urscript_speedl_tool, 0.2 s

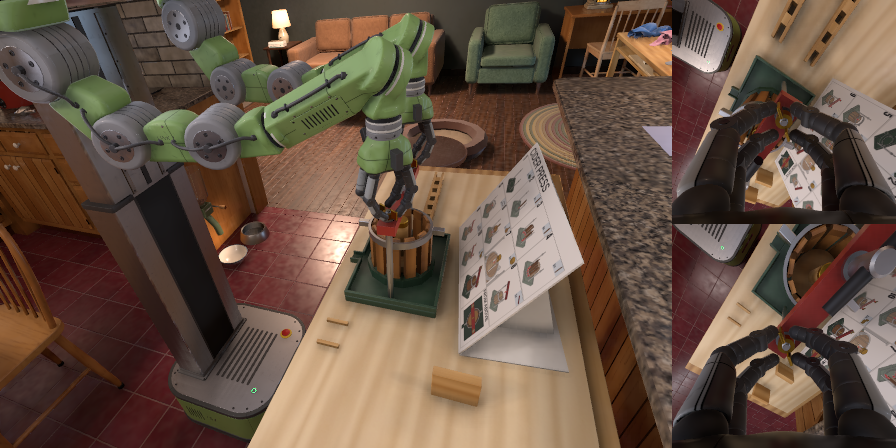R 55 393 592, 0 100 0, 93 0 36, 11, tips 19 -13 147, 18 14 146, -18 16 147, -18 -14 146. L 134 393 798, 0 100 -1, 98 0 20, 13, tips 19 14 147, 18 -15 147, -18 -14 147, -18 15 147. Base. Camera 668, -6 58 81, 99 11 0

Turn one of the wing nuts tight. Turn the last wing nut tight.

speedl(in_tool([-0.001, -0.002, 0.004, 0.01, 0.00, 2.11]), a=5) # right
rq_move(233) # right
set_thumb([-0.002, -0.005, -0.004]) # right
set_index([0.000, 0.000, 0.000]) # right
set_middle([0.000, 0.000, 0.000]) # right
set_ring([0.000, 0.000, 0.000]) # right
speedl(in_tool([0.002, -0.003, 0.002, 0.03, -0.01, 2.10]), a=5) # left
rq_move(235) # left
set_thumb([0.000, 0.000, 0.000]) # left
set_index([0.000, 0.005, -0.001]) # left
set_middle([0.000, 0.000, 0.000]) # left
set_ring([0.000, 0.000, 0.000]) # left
set_base([0.000, 0.000, 0.00])
